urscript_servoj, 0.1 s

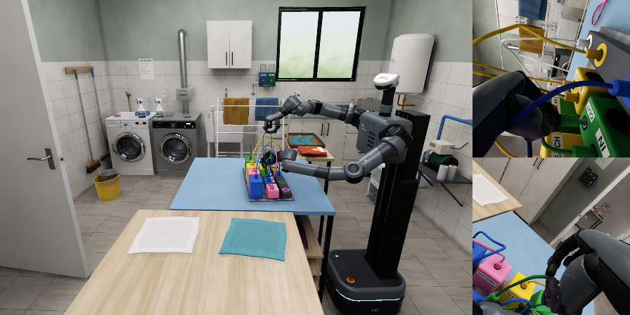R joints 92 47 -71 91 59 -72 64, 703 -31 320, 16 0 -99, 98 7 16, 0, tips 18 36 108, 24 51 109, 6 45 63, -14 43 56. L joints 50 23 -40 60 -85 31 84, 718 -69 112, 69 -25 -68, 3 95 -32, 0, tips 16 -43 123, 24 -51 125, 6 -47 124, -13 -49 122. Torso joints 704. Base. Camera 956 1526 736, -4 -94 -34, -100 4 0
servoj([1.6113, 0.8152, -1.2415, 1.5851, 1.0379, -1.2653, 1.1234]) # right
rq_move(255) # right
set_thumb([0.018, 0.036, 0.108]) # right
set_index([0.024, 0.051, 0.109]) # right
set_middle([0.006, 0.045, 0.063]) # right
set_ring([-0.014, 0.043, 0.056]) # right
servoj([0.8748, 0.4031, -0.7028, 1.0550, -1.4897, 0.5348, 1.4704]) # left
rq_move(255) # left
set_thumb([0.016, -0.043, 0.123]) # left
set_index([0.024, -0.051, 0.125]) # left
set_middle([0.006, -0.047, 0.124]) # left
set_ring([-0.013, -0.049, 0.122]) # left
set_torso([0.704])
set_base([0.000, 0.000, 0.0000])

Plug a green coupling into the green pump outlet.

servoj([1.6116, 0.8086, -1.2432, 1.5724, 1.0397, -1.2617, 1.1179]) # right
rq_move(254) # right
set_thumb([0.019, 0.048, 0.102]) # right
set_index([0.023, 0.039, 0.101]) # right
set_ring([-0.013, 0.043, 0.056]) # right
servoj([0.8571, 0.3836, -0.6961, 1.0185, -1.4699, 0.5380, 1.4151]) # left
set_thumb([0.021, -0.068, 0.111]) # left
set_index([0.023, -0.033, 0.117]) # left
set_middle([0.006, -0.040, 0.120]) # left
set_ring([-0.012, -0.047, 0.121]) # left
set_base([0.000, 0.000, -0.0001])
